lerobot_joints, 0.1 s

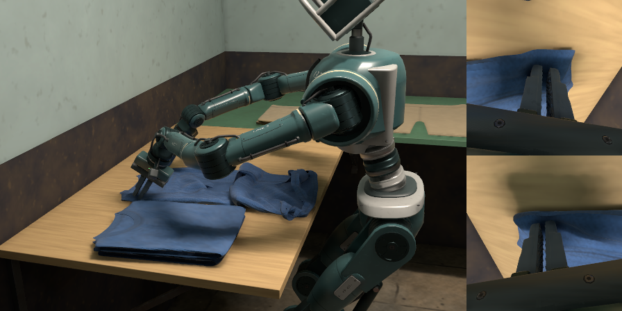R joints 74 26 -90 71 55 -55 -37, 655 -132 822, 53 7 -84, -84 -3 -53, 5. L joints 68 21 -81 72 44 -65 -31, 642 97 822, 53 -2 -85, 85 4 53, 7. Torso joints 359. Base. Camera -69 1571 1489, 26 -91 -33, -96 -26 -3
{"right_j1.pos": 74.1, "right_j2.pos": 25.7, "right_j3.pos": -89.5, "right_j4.pos": 70.8, "right_j5.pos": 54.6, "right_j6.pos": -55.3, "right_j7.pos": -37.2, "right_grip.pos": 5, "left_j1.pos": 68.5, "left_j2.pos": 20.6, "left_j3.pos": -80.6, "left_j4.pos": 72.0, "left_j5.pos": 44.3, "left_j6.pos": -65.2, "left_j7.pos": -30.8, "left_grip.pos": 7, "t1.pos": 359.5, "forward.pos": 0.0, "left.pos": 0.0, "turn_left.pos": 0.0}

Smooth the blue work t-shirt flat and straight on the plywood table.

{"right_j1.pos": 74.1, "right_j2.pos": 23.6, "right_j3.pos": -89.0, "right_j4.pos": 66.2, "right_j5.pos": 56.0, "right_j6.pos": -54.2, "right_j7.pos": -40.1, "right_grip.pos": 7, "left_j1.pos": 68.8, "left_j2.pos": 18.8, "left_j3.pos": -80.2, "left_j4.pos": 67.5, "left_j5.pos": 45.2, "left_j6.pos": -63.7, "left_j7.pos": -33.1, "left_grip.pos": 8, "t1.pos": 359.2, "forward.pos": 0.1, "left.pos": 0.0, "turn_left.pos": 0.0}
